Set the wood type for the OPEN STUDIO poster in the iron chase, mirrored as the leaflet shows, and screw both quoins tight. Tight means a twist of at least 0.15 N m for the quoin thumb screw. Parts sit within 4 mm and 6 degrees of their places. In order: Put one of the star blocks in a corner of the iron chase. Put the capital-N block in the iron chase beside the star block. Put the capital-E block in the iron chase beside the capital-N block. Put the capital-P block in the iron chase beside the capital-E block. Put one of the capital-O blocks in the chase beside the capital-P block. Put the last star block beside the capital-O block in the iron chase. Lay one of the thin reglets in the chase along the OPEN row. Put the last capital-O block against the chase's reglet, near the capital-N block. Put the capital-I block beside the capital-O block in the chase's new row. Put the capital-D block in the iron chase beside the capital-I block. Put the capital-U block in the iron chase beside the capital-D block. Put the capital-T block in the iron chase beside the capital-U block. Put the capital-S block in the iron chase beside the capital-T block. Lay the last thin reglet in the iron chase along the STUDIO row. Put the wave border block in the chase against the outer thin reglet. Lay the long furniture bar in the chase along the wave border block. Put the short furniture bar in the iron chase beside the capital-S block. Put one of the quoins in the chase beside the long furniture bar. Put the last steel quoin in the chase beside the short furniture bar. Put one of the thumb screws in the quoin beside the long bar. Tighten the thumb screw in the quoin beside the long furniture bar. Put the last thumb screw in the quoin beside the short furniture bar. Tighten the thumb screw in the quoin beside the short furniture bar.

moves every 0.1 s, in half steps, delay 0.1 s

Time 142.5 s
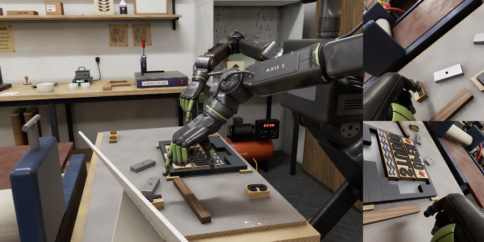C515 R513574542500600500443500418060t515496625i515599626m507543574r490540566l479539559e566505624 L503574420500600500598500517071t515512623i515396624m507457574r490460566l479461559e586504377

hold
hold
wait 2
L502502498t500497501i500501501
L501512496497496504500t500484501i500512501
L502524490497490506500t500484500i500511501
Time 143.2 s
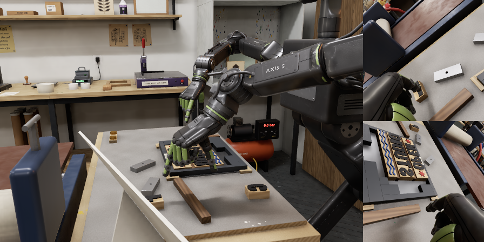C515 R513574542500600500443500418072t515488623i515606624m507543574r490540566l479539559e566505624 L503574420499600500598501518069t515510623i515397625m507457574r490460566l479461559e586504377

L503532486496484509500t500487497i500513495
L501534484498482512500t500491491i500512487
L503524486498484512500t501489484i501513483
L502510490497490507500t501490486i501510488
L501502496497494504500t501489491i501510495
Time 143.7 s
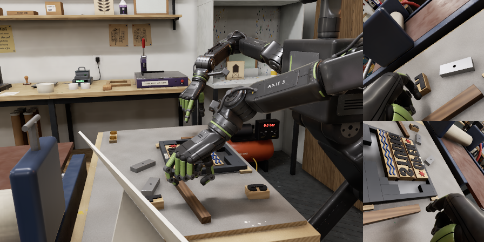C515 R513574542500600501443500418072t515488623i515606624m507543574r490540566l479539559e566505624 L503582416491600497595510531032t516486612i516422610m507457574r490460566l479461559e585509376

L502500498500498502500t499499499i499499500
L502498500t500495499i501504499m500500498r500500498l500500499
Li500503500m500500501r500499500l500500501
Lt501496499r500500501l500500501
Lr500500501
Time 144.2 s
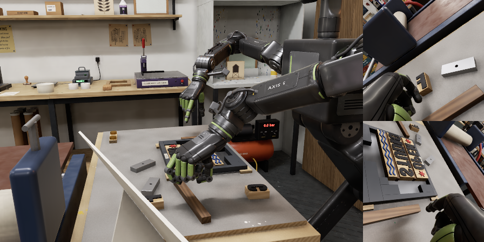C515 R513574542500600500443500418072t515488623i515606624m507543574r490540566l479539559e566505624 L503582416490599496594511532020t516478606i517429608m507457574r490460565l478461559e585510376

Lt500501500
L502508498t500498499i501505498m500500498r500500499l501500499
L502520498t500501500i500501500m500500499r500500499
L502530500t500499500i500499500r500500501
L502534500m500500501r500500501e489510504
L502528500l500500501
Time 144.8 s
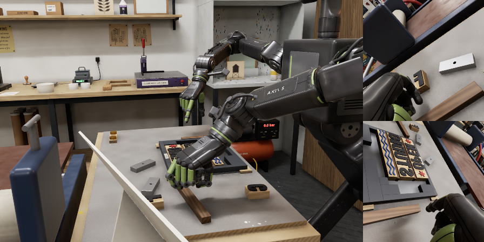C515 R513574542500600500443500418072t515488623i515606624m507543574r490540566l479539559e566505624 L503586416490599496594511532018t517477606i517431607m507457574r490460566l479461559e584512377

L502518500
L502508500
hold
hold
L502500498t501491500i501509500
